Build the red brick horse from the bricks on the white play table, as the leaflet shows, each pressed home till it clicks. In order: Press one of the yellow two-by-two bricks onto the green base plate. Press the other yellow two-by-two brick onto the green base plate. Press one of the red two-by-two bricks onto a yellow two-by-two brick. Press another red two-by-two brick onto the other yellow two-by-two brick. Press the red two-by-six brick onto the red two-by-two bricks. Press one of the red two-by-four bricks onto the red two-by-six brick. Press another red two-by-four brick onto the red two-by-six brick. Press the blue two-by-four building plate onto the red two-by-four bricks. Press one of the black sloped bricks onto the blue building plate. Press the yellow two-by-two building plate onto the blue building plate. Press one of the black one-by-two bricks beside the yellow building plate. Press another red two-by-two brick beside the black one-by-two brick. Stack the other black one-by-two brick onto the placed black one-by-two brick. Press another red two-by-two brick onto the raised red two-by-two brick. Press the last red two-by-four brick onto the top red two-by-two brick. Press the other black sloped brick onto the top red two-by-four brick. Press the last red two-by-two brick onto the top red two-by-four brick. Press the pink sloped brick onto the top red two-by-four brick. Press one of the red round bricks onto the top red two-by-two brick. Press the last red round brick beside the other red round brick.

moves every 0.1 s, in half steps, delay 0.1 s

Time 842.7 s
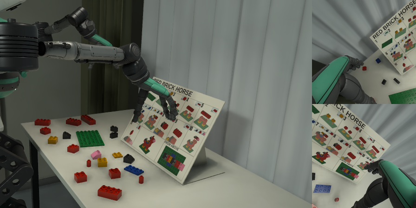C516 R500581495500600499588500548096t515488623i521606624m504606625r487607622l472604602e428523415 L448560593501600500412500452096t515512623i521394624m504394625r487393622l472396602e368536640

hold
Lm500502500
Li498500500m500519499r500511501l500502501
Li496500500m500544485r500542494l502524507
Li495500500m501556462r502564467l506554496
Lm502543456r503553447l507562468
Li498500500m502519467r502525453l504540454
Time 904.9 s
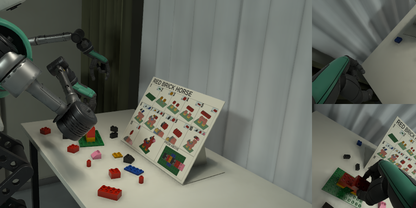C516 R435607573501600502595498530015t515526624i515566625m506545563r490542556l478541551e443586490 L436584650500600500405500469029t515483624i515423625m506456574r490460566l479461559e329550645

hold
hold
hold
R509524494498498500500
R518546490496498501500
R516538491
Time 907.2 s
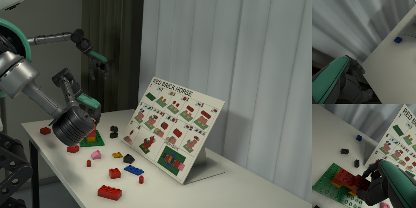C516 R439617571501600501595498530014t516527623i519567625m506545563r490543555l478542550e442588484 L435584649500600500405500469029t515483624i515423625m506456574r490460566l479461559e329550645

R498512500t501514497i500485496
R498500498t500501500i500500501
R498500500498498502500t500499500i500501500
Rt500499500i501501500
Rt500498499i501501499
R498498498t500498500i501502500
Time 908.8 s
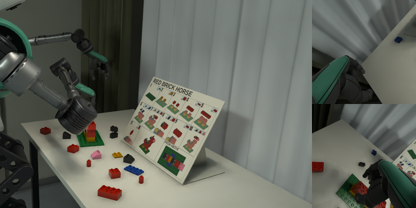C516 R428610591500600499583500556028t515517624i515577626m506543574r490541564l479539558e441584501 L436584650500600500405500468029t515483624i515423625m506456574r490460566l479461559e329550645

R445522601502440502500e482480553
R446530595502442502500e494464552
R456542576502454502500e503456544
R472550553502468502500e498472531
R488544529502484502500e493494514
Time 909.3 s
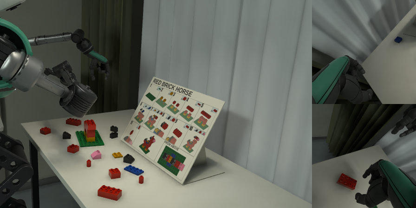C516 R414617616500600498544501590027t515517624i515576626m506544574r490541566l478539559e438575517 L435584650500600500405500469029t515483624i515423625m506456574r490460566l479461559e329550645

R496534509
R498518500
R500506500502500500500
hold
hold
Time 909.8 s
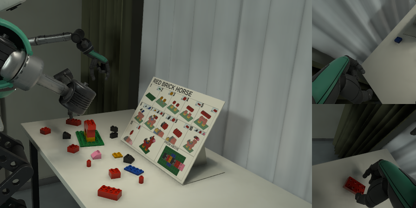C516 R412624620500600499537501593027t515517624i515576626m506544574r490541566l478539559e437575519 L436584650500600500405500469029t515483624i515423625m506456574r490460566l479461559e329550645

R499516494
R498532490t500503500i500496500
R499536494t500505500i500494500
R500528498i500494500
R498518500t500504500i500494500
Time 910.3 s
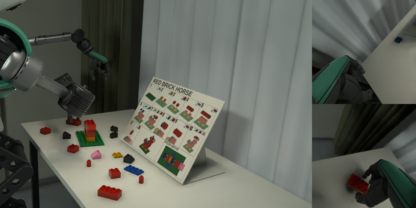C516 R412630619500600499537500593024t515520624i515573626m506544574r490541566l478539559e436577517 L436584650500600500405500469029t515483624i515423625m506456574r490460566l479461559e329550645

R500508500t500504500i500494500
Rt500504500i500494500
Rt500501500i500498500
Rt501507498i501491497r500500499
Rt502516496i503483495m500500497r500500497l501500498
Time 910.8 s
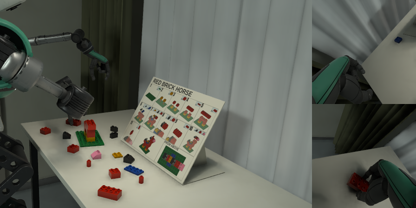C516 R412632619500600500537500593017t515523625i515567626m507544574r490541566l478539559e436578517 L436584650500600500405500469029t515483624i515423625m506456574r490460566l479461559e329550645

R500498498t502522493i504478492
R501482496t502522494i503480493m500500497r500500497l501501497
R507464486500504500500i503479493m500500497r500500497l501501497
R520450465500520500500m500500497e526488478
R533442442500538500500m500500497r500500497l500500498
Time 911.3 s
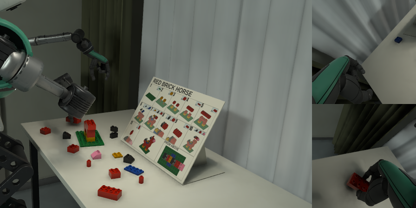C516 R413627617500600500540500592015t515524624i516565625m507544570r490541562l479540556e437577516 L436584650500600500405500469029t515483624i515423625m506456574r490460566l479461559e329550645

R541442429500554500500m500500497l500500498
R543448422498564500500m500500497r500501497l500500498
R545456420498568500500
R545460420498566500500m500500497r500501497l500501498e511504475
R546470423498558500500e513502475
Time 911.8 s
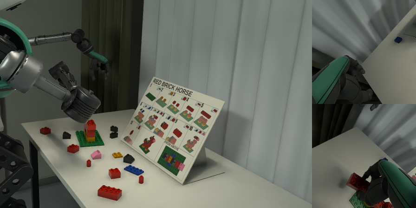C516 R424613597499600501581500559015t515524624i516565625m507544565r490541558l479540553e443578507 L436584650500600500405500469029t515483624i515423625m506456574r490460566l479461559e329550645

R543482432498546500500
R535498452498528498500m500501499r500501499l500501499
R523510473498512498500
R510510490
R504504497
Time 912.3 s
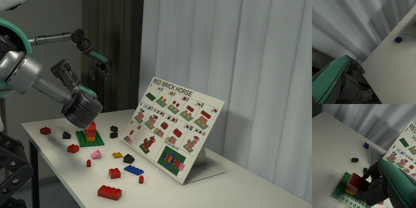C516 R433612584500600500594500533015t515524624i516565625m507545563r490542556l478541551e445580500 L436584650500600500405500469029t515483624i515423625m506456574r490460566l479461559e329550645

hold
hold
R505510497500502500500
R509518494498504500500
R507518494498504500500
R505510497
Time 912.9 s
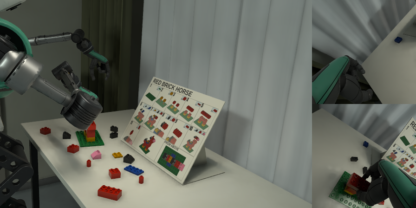C516 R434614583500600499595501532015t515524624i516565625m507545563r490542556l478541551e445580499 L436584650500600500405500469029t515483624i515423625m506456574r490460566l479461559e329550645

R504506497t503522494i502480493r499501499
R502506498
R502504500
hold
hold
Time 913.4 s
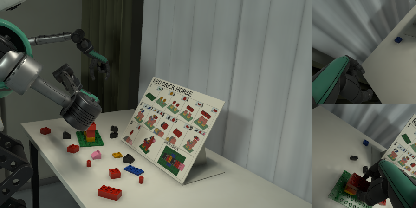C516 R435615583500600499595501531015t515524624i515565625m507545563r489543556l478542551e445581498 L435584650500600500405500469029t515483624i515423625m506456574r490460566l479461559e329550645

R500504498t504525492i504477491
R500508498t504528491i505474490
R500514500
R500518500
R500526500i500473489
R500528498
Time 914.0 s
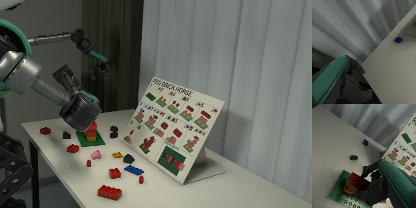C516 R435617583500600500595500531015t518525624i522565626m507545563r489543556l478542551e445581498 L435584649500600500405500469029t515483624i515423625m506456574r490460566l479461559e329550645

R498526498
Rt499528491i486478491
hold
Ri490476490
Rt508526492i502472489
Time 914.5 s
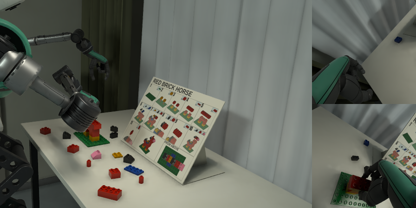C516 R435617584500600500595500531014t508526623i515565625m507545563r489543556l478542551e445582498 L435584650500600500405500468029t515483624i515423625m506456574r490460566l479461559e329550645

hold
R501520494t506518496i502482494
R498510502t499504499i495495498
R497502507t496499500i494501500
R498500502t499499500i498501500
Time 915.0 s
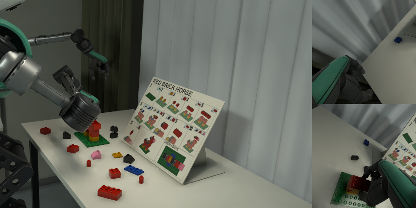C516 R435617584500600499595500531015t508525623i516566625m507545563r489543556l478542551e444582498 L435584649500600500405500469029t515483624i515423625m506456574r490460566l479461559e329550645

Rt500499500i499502500
Rt501498500i499503500
R500498500t503494500i499508500m500499503r500499502l500499501
R500490500t506492501i500511500m500500506r501497503l501497503
R500482500t506495501i500508500m500500506r500498506l501498505e507488503
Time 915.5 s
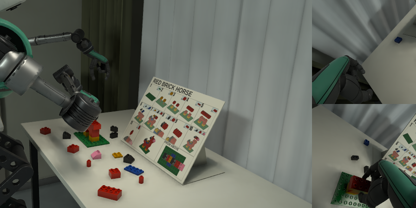C516 R435617584500600499595501531023t509520623i515572625m507544564r490542557l478541551e444581499 L436584650500600500405500469029t515483624i515423625m506456574r490460566l479461559e329550645

R502474498i500503500m500500506r500499504l501499503
R512466487t503500500m500499505r500500503l500500502
R528458466m500499504r500501504l500500502
R548452443m500500503
R563458426
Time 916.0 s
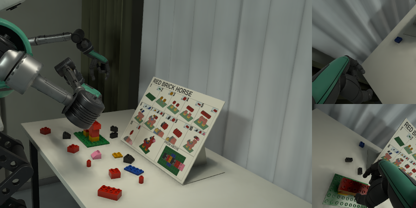C516 R439608579500600499595501531029t515516624i515577625m507543573r490541563l478539556e447578496 L435584650500600500405500469029t515483624i515423625m506456574r490460566l479461559e329550645

R571474416r500500502l501500502e532478404
R572494414500500500500e523478393
R570508421r500499501e511482394
R558524433l500500501
R543532450l500500501
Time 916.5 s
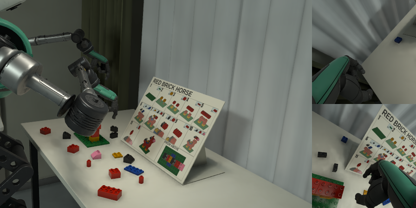C516 R458605558500600499595500531029t515516624i515577625m507544574r490541566l479539559e454574471 L436584650500600500405500469029t515483624i515423625m506456574r490460566l479461559e329550645

R528528468
R517518482
R507508493
hold
hold
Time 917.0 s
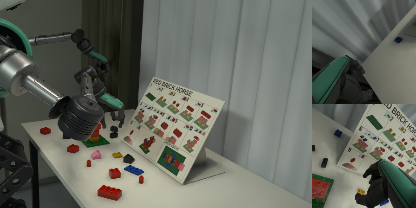C516 R463610551500600499595501531029t515516624i515577625m507544574r490540566l479539559e452573459 L436584650500600500405500469029t515483624i515423625m506456574r490460566l479461559e329550645

R500498500 L500498500
R500488500e488504500 L500486500e502498498
R500472500e476504501 L500470498e501490494
R498458500502500498500e470492502 L498456498502500498500e500478492
R498450500e470486504 L498448498e502474491
R500448500e473482506 L498448498e506472491
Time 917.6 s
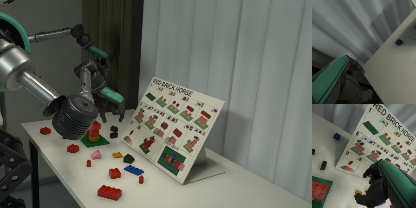C516 R463601551501600500595499531029t515516624i515577625m507544574r490540566l479539559e447572460 L435575649501600501405501469029t515483624i515423625m506456574r490460566l479461559e329546643

R500456500e476478505 L500456500e504472491
R500462500e478474502 L502462502e504470491
R500460500e478474502 L500460500e504470491
R500460500e478472502 L500460500e504468491
R500460498e478472502 L500462500e504468491
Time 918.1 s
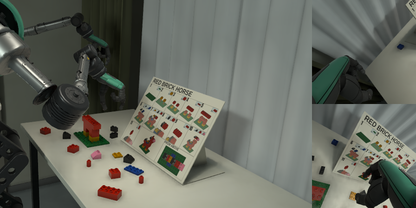C516 R463590551500600500595500531029t515516624i515577625m507544574r490540566l479539559e441565461 L435563650501600501405501469029t515483624i515423625m506456574r490460566l479461559e330538641

R500458500e478474504 L500460500e504468491
R500462500e477476507 L500462500e504470491
R500466500e473478508 L500466500500500502500e506472491
R500474500e470480504 L500476500e504474489
R500486500500500502500e471496506 L500486500e502488491
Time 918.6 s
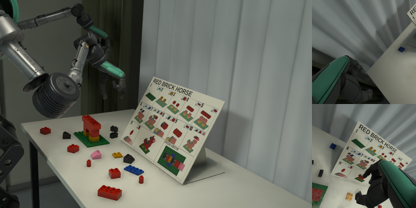C516 R463580551500600500595500531029t515516624i515577625m507544574r490540566l479539559e436559462 L435554650500600500405500469029t515483624i515423625m506456574r490460566l479461559e331532639

R500498498e481508506 L500498500e503502495
L502504500498500500500
L502498500
R502496502
hold
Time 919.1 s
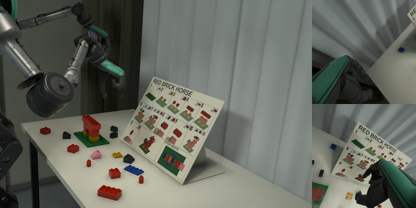C516 R463580551499600500595501531029t515516624i515577625m507544574r490540566l479539559e431559463 L436554650500600500405500469029t515483624i515423625m506456574r490460566l479461559e332531638

Rt500499501i500502501
Rt500493501i500509501
Rt500482501i500519500
Rt500476499i500524498
Rt501478498i501520497
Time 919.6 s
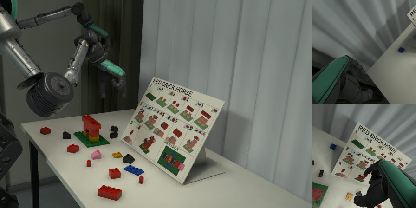C516 R463580551500600500595501531047t515505625i514590626m507544574r490540566l479539559e431559463 L436554650500600500405500468029t515483624i515423625m506456574r490460566l479461559e332531638

hold
hold
hold
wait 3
R503492493t500509501i500489502
R507490486t500515501i500484500
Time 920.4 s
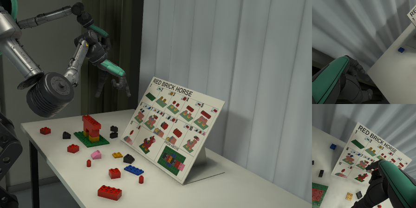C516 R463580551499600500595501531072t516488623i515606624m507544574r490540566l479539559e432559463 L436554650500600500405500468029t515483624i515423625m506456574r490460566l479461559e332531638

R516506470500498500500t500515500i500484497
R525530454500494500500t499512495i499487490
R534550444500484500500t499511488i500488484
R537562440500476500500t500511484i501489487
R536568438500472498500t501509487i502491492
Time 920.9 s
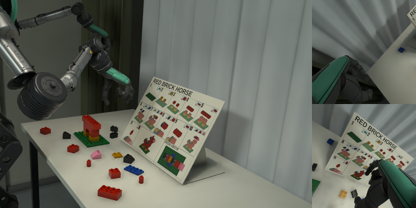C516 R470587541499600499592501539036t515510617i515580612m507544574r490540566l479539559e430558452 L436554650500600500405500469029t515483624i515423625m506456574r490460566l479461559e332531638

R535570440500470498500t501507493i501497498
R535572442502470500500t500503497i500498499
R535572442502470500500t501504499i500499500
R535572442502468500500t500503499i500496499
R534574444502470500500t500501500i500499500e502466469
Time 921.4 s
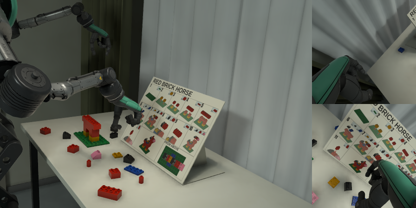C516 R480608523500600499575500566023t517520607i517573608m507544574r490540566l479539559e426548431 L436553650500600500405500468029t515483624i515423625m506456574r490460566l479461559e332531638

R532574447500472500500t500503499i501496499m500500499
R529568451500474500500t501500500i500502500m499500500
R523560463502482500500t501500500
R517550472502490498500t500499501m500500501
R509538484
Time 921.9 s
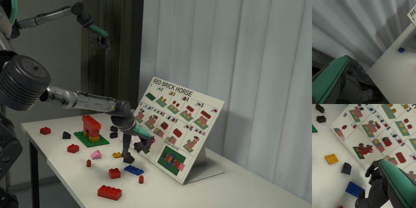C516 R487626511500600500561500579023t517521606i517573607m506544574r490540566l479539559e427544429 L436554650500600500405500468029t515483624i515423625m506456574r490460566l479461559e332530638

R505524493
R500512498
hold
Rt500500499
hold
R500502500
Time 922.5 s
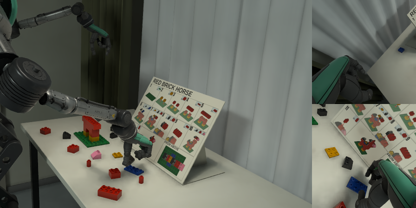C516 R487629510501600500561500579023t517521607i517574607m506544575r490540566l479539559e427546430 L436553650500600500405500469029t515483624i515423625m506456574r490460566l479461559e332530638

R500518500500498502500
R498534498
R498536498
R498530498
R500518498
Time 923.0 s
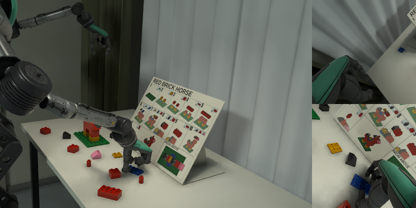C516 R487636510500600500560500580023t517521606i517574607m506544575r490540566l479539559e426548432 L436553650500600500405500468029t515483624i515423625m506456574r490460566l479461559e332530638

R500508500
hold
R500502500
Rt500503501i500498501
Rt500505501i500496501
R500502500
Ri500495500
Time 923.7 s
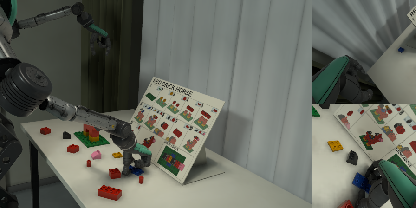C516 R487638510500600500560500580020t517523607i517572607m506544575r490540566l479539559e426549433 L435553650500600500405500468029t515483624i515423625m506456574r490460566l479461559e332530638

Ri501495500
Ri500500501
Rt500500499i500499499m500500499
Rt500503498i500497498m500500497r500500497l500501498
Rt501505498i501494498l501500497
Rm500500497r500500497l501501497
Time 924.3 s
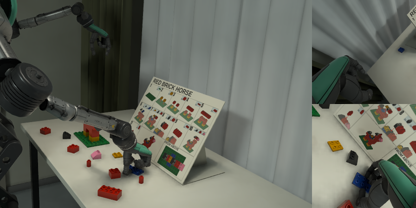C516 R487638510500600500560500580016t517525606i517568607m506544573r490540564l478539558e426549433 L436553650500600500405500468029t515483624i515423625m506456574r490460566l479461559e332530638

Rt501506499i501493499m500500497r500500497l501501498
Ri501493498m500500497r500500497l501501498
Rm500500497l500500498
Rt501507498m500500497r500500497l500500498
R500494500
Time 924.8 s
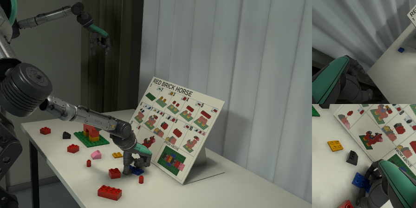C516 R487638510500600500560500580015t517525606i517568607m507544569r490540561l479540555e426549433 L435553650500600500405500468029t515483624i515423625m506456574r490460566l479461559e332530638

R498486500m500500497r500501497l500501498
R497476505
R488468513500498500500m500500497r500501498l500501498
R472460532500492502500
R456452554500482502500
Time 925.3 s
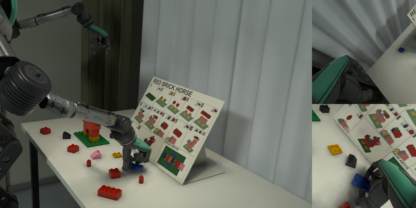C516 R486633511500600500560500580015t517525607i517567607m507544565r490541557l478541552e426548431 L436553649500600500405500468029t515483624i515423625m506456574r490460566l479461559e332530638

R443452571501466504500m500501499r500501499
R435454581501452506500
R432456585502444508500
R432460585502442508500
R430462588502442508500
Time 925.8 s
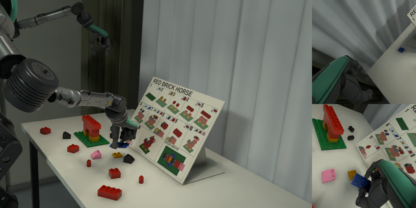C516 R471621530496600500530501595016t517525607i517567607m507545563r490542556l478541551e430547435 L436553650500600500405500468029t515483624i515423625m506456574r490460566l479461559e332530638

R430464588502442508500
R432464589500442508500
R432466589499442506500
R432468589499444506500
R434472587497448507500
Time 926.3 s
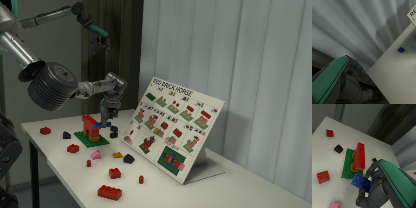C516 R452612554490599496476501597016t517525607i517567607m507545563r490542556l478541551e437551455 L436553649500600500405500468029t515483624i515423625m506456574r490460566l479461559e332530638

R443482579499462504500
R454492564498478502500
R470502545500490500500
R485508527
R496506513
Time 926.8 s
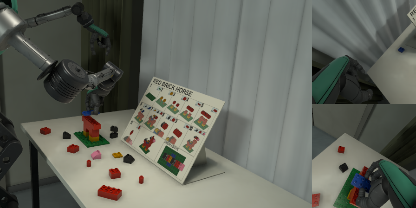C516 R438608572489599491448502585016t517525607i517567607m507545563r490542556l478541551e438553477 L436554650500600500405500468029t515483624i515423625m506456574r490460566l479461559e332530638

hold
R500500500
hold
R500502500498500500500
R500520510491498496500
R502536520486498493500
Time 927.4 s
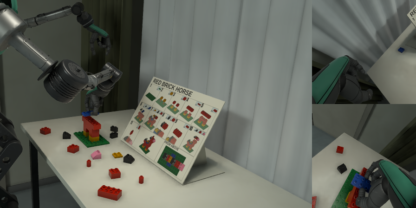C516 R438610574489599490448503585016t517525607i517567607m507545563r490542556l478541551e438553481 L436553649500600500405500468029t515483624i515423625m506456574r490460566l479461559e332530638

R502530518489498494500
R502516510
R500508502
R500504500
R500502500
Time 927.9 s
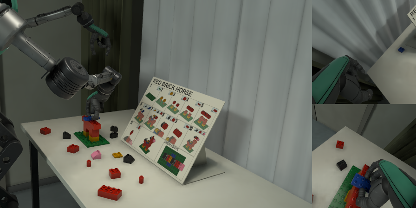C516 R438615577493598484447510584016t517525607i517567607m507545563r490542556l478541551e437553487 L436554650500600500405500468029t515483624i515423625m506456574r490460566l479461559e332530638

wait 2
Rt500503499i501496499
R500500500t500501500i500500501
Rt500499500i500501500
Rt500498500i500502500
Rt499497500i499503500
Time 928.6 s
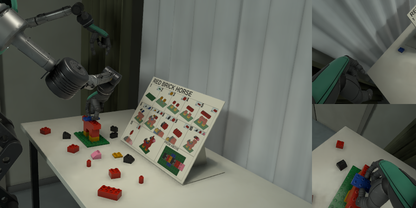C516 R438615577493598484447510584017t517524607i517568607m507545563r490542556l478541551e437553487 L436553650500600500405500468029t515483624i515423625m506456574r490460566l479461559e332530638

Rt499496500i499504500
Ri499505500
Rt500498500i499505500
hold
hold
